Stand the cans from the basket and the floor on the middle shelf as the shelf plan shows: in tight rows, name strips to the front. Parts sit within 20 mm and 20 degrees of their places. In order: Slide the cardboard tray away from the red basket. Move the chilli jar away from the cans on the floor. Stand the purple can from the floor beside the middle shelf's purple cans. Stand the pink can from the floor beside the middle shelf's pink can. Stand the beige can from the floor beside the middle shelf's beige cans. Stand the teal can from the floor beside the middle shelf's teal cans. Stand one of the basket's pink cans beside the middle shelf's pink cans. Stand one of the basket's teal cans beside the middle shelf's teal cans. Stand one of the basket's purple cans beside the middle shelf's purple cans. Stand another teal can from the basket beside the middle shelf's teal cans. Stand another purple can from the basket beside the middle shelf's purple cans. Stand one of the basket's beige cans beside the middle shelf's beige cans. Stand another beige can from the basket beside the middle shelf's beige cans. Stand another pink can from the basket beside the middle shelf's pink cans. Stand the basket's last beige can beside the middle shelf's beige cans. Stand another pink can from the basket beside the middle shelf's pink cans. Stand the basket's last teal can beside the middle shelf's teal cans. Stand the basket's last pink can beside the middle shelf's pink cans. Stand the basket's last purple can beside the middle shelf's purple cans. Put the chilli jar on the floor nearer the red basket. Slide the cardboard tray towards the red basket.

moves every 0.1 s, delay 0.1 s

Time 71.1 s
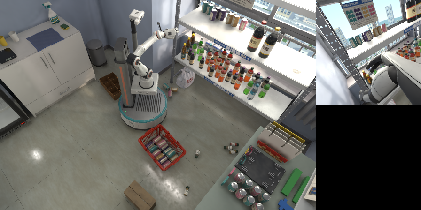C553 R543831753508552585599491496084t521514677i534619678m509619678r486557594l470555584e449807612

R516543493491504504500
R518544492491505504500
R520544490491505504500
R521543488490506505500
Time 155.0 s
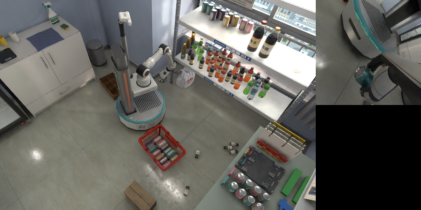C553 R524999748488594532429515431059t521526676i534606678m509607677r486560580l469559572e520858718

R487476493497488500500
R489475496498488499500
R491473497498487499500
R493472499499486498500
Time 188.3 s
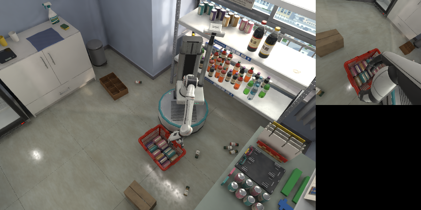C553 R547950465525595483413530538084t521514677i533619678m509619678r486557594l469556584e576822553

R472535528509509501500
R473534528509508501500
R475534529509508502500
R476536531509509502500
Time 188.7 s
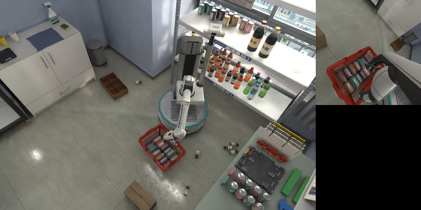C553 R535965478523597493418523553084t521514677i533619678m509619678r486557594l469556584e569830548

R476536531508509502500
R478535531508508502500
R480536532509508502500
R481536533509507502500
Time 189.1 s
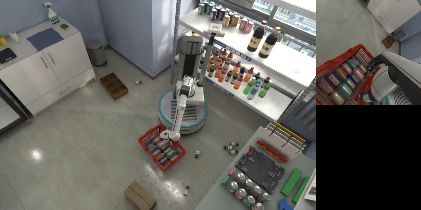C553 R525982493521598503426513566084t521514677i533619678m509619678r486557594l469556584e562841542

R482538532508507501500
R484539531507507501500
R487541530507506502500
R489542527506505502500
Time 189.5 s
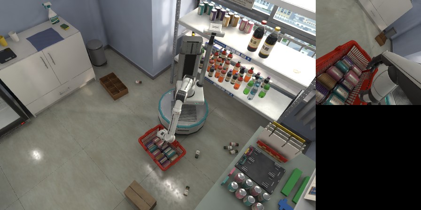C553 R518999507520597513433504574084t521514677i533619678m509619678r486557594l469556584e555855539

R492543520504504501500
R495544515503503501500
R498542509
R499539504
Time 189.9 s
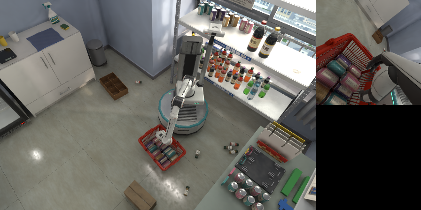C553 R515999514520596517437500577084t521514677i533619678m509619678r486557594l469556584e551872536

R500531502
R500522502
R500510500
R500502500
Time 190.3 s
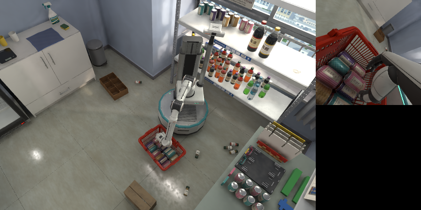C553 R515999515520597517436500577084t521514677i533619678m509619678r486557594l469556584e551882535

hold
hold
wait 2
R501499500
hold
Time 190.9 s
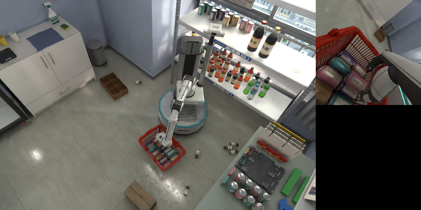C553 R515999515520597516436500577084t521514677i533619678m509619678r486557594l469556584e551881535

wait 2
R499509501
R498519503
R498528505500500499500
R498530505500500499500
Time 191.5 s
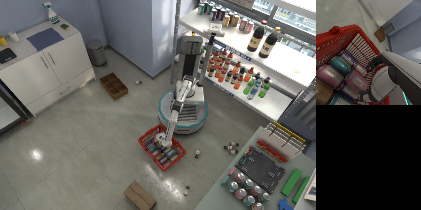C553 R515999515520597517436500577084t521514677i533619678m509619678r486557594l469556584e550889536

R499529504
R499525502
R500521501
R500517501
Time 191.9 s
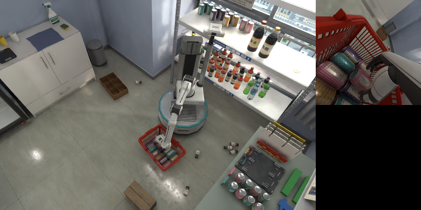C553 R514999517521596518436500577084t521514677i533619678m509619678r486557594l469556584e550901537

R500513500
R500511500t500503500i500498500m500497500
R500510500t500509500i500492500m500492500
R500508501t500512500i500488500m500488500
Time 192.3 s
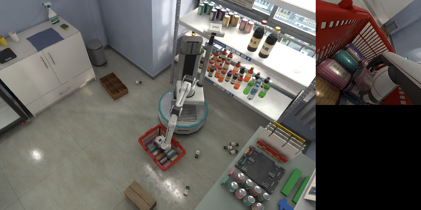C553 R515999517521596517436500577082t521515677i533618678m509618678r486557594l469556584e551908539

R500504500t500511500i500488500m500488500
Rt500510500i500488500m500488500
Rt500498500i500499500m501500500
R500499500t501509498i500496499m500495498r500500498l501500499
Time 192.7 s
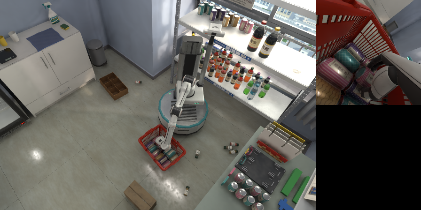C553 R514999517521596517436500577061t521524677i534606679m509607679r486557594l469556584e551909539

Rt502522496i499491498m500490497r500500496l501500496
Rt502531493i498485497m499485496r500500496
Rr500500496l501501496
Rt502531493i498483497m499483495r500500496l501501496
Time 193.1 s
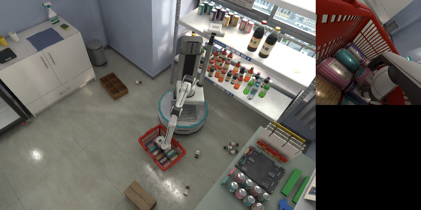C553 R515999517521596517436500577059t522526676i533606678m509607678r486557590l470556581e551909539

Rr500500496
Rr500501496l500501497
Ri499483497r499501496l500501497
hold
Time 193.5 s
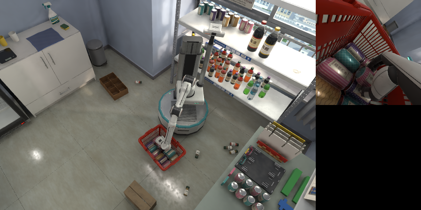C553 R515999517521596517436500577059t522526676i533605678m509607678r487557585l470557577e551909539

Rr499501496l500501497
R500498499
hold
Rr500502499l500501499
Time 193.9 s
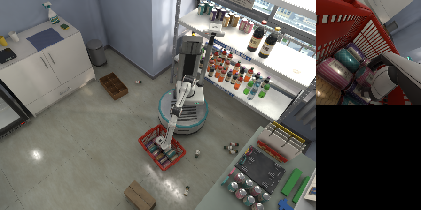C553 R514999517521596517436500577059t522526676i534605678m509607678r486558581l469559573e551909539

hold
hold
R500491500r500502499
R500483500
R499477500
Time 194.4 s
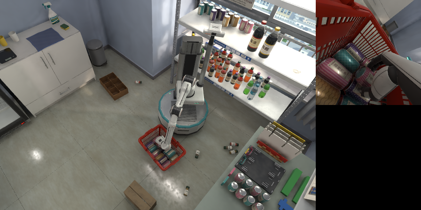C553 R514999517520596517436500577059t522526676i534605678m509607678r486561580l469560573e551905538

R499473500
R499464498
R500454497
R500447497
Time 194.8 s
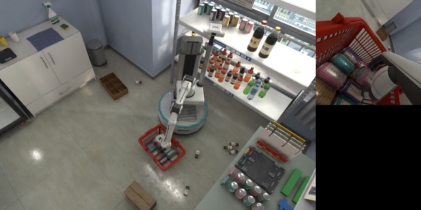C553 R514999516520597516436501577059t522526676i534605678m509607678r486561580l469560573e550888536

R500445496
R500444496
R501447496
R503450495501500498500
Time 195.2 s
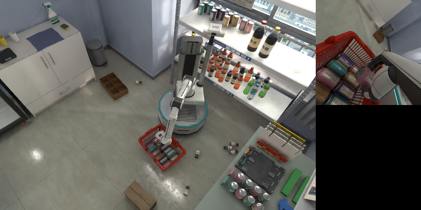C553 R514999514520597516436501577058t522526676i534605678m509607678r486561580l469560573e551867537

R506453493500499497500
R510456492499499496500
R513456490498498495500
R516459489498498493500
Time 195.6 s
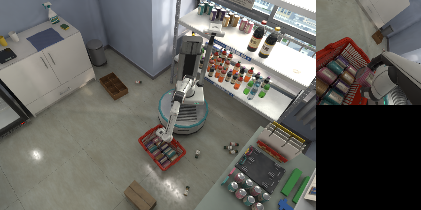C553 R519995511525596514435506576058t522526676i534605678m509607678r486561580l469560573e554851541

R519460487497498492500
R522463486496497491500
R523463485495496491500
R524464485495496491500
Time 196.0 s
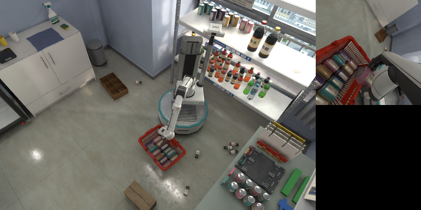C553 R528979504536593509433519572058t522526676i534605678m509607678r486561580l469560573e558838546

R525464484494495490500
R527466484493495490500
R528465483493495490500
R528466484493494489500
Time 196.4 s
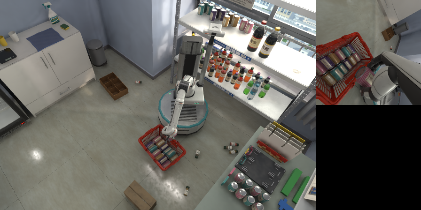C553 R541964497547588503431535564058t522526676i534605678m509607678r486561580l469560573e563827552

R527465484492494489500
R528465484492494490500
R528466485492493490500
R528466485491493490500
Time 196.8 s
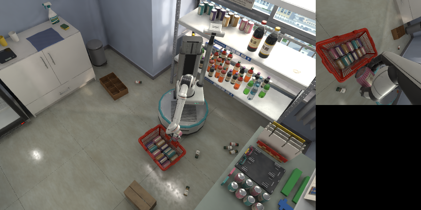C553 R554949490560580499432552552058t522526676i534605678m509607678r486561580l469560573e567819558

R528465486491493490500
R529464487490493491500
R529464487490493491500
R528463488490492491500
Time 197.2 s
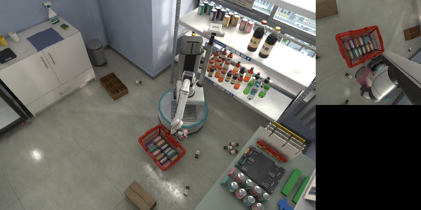C553 R568933483570571495434567535058t522526676i534605678m509607678r486561580l469560573e571812565

R528464489490492491500
R528463490490492492500
R527463491489492492500
R527462493489492492500
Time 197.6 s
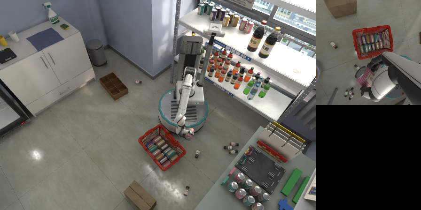C553 R581917478578562494439578516058t522526676i534605678m509607678r486561580l469560573e575807573

R527461494489492492500
R527461495489492492500
R526461496489492493500
R526461498489492493500
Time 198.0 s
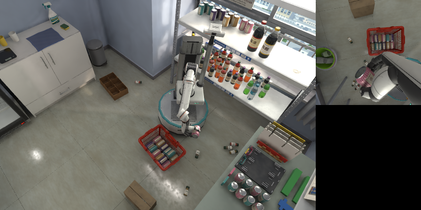C553 R594900476585553495447585495058t521526676i534605678m509607678r486561580l469560573e578803581

R525461499488492493500
R525460501488492493500
R524460502488492494500
R524460503488492494500
